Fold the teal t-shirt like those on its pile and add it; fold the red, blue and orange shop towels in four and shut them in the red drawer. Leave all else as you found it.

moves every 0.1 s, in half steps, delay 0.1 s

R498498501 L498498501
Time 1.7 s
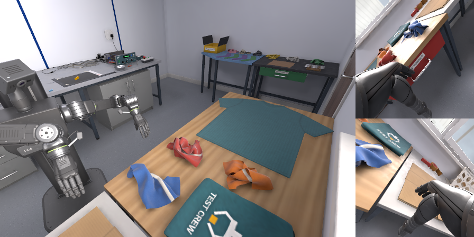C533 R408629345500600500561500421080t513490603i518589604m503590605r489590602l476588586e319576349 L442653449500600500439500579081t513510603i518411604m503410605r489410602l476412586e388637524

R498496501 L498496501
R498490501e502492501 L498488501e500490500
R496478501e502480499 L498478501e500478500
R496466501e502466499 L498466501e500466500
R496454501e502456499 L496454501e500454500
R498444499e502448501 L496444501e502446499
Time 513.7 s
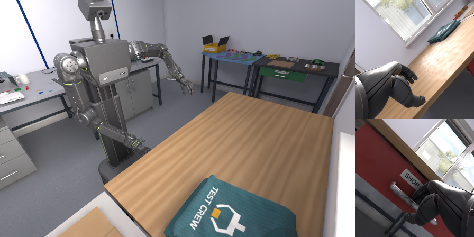C533 R460684422551574457557433453034t513515604i518562606m503561604r489561602l477563592e360630462 L516622516524593471441537571040t512487604i518434605m503435605r489434602l477433592e464568611

hold
Rm501503501
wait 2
R496494501
R491488505m500503501
R486480509
R482476515i500501500m500501500l500501500
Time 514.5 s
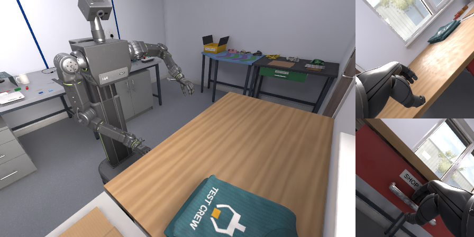C533 R460683423551574457557433453034t513516604i518562605m504564606r489563602l477564592e358630463 L516622516524593471441537571040t512487604i518434605m503435605r489434602l477433592e464568611

R475472520m500499500e463498512
R471466521t500499500i500501500m500499499r500501500e456496503
R466462525l500501500e449494498
R463462528t500497501i500503500m500502500r500503500l500503500e448492496
R463462528500494500500t500496500i500504500m500504500r500504500l500504500e443490488
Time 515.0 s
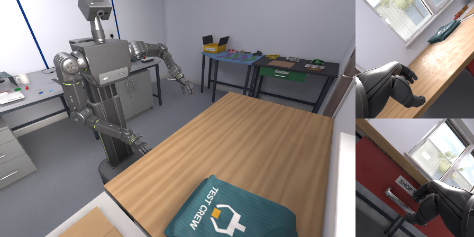C533 R455677427551575457558433453035t513515604i518563606m504563605r489564602l477565592e351630465 L516622516524593471441537571040t512487604i518434605m503435605r489434602l477433592e464568611

R464462525501490502500t500498500i500502500m500503500r500502500l500502500e441488479
R461462522503486503500t500496500i500504500m500505500r500504500l500504500e439486480
R458464519503486503500t500498500i500502500m500502500r500502500l500502500e440484484
R457464514503484503500t500494500i500506500m500506500r500506500l500506500
R456464513503484503500t500498500i500502500m500502500r500502500l500502500
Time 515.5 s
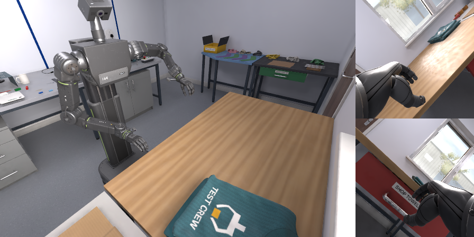C533 R446668432553576462562435456046t513510605i518568606m504569605r489569602l477571592e336626461 L516622516524593471441537571040t512487604i518434605m503435605r489434602l477433592e464568611

R455462509503484503500t500493500i500507500m500506500r500507500l500505499
R453462505503486503500t500498500i500502500m500502500r500502500l500501500
R451464504503486503500t500493500i500507500m500506500r500507500l500506498
R450464502503486503500t500497500i500502500m500503500r500502500l500502499
R448464499503484503500t500492500i500507500m500507500r500507500l500506498
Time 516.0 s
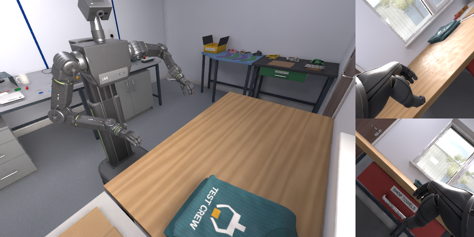C533 R438661434554578469568438462058t513504605i518575606m504575605r489575602l477577591e325622457 L516622516524593471441538571040t512487604i518434605m503435605r489434602l477433592e464568611

R448464496501484504500t500497500i500503500m500503500r500503500l500502499
R446466495502484506500t500493500i500507500m500507500r500508500l500505497
R448468494504486505500t500495500i500505500m500506500
R463478497503490503500
R480488498l499504498
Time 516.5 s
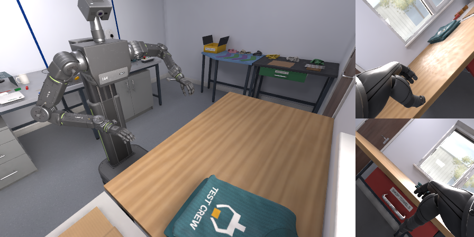C533 R426653434554581477575441469079t513494605i518585606m503585605r489586602l477582589e312610445 L516622516524593471441538571040t512487604i518434605m503435605r489434602l477433592e464568611

R494496499
hold
hold
hold
hold
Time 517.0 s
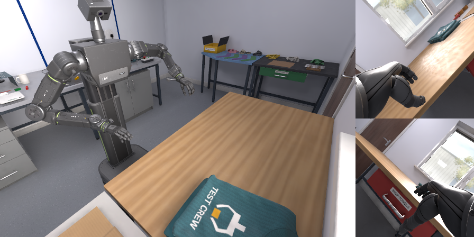C533 R424652434554581478575442470079t513494604i518585606m503586605r489586602l477583588e311609445 L516622516524593471441537571040t512487604i518434605m503435605r489434602l477433592e464568611

hold
hold
hold
hold
hold
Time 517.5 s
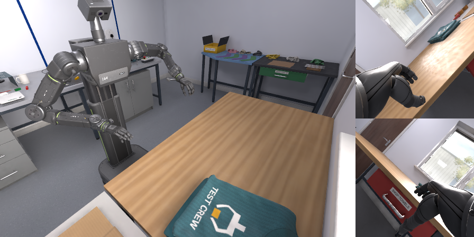C533 R424652434554581478575442470079t513494604i518585606m503586605r489586602l477583588e311609445 L516622516524593471441537571040t512487604i518434605m503435605r489434602l477433592e464568611

done
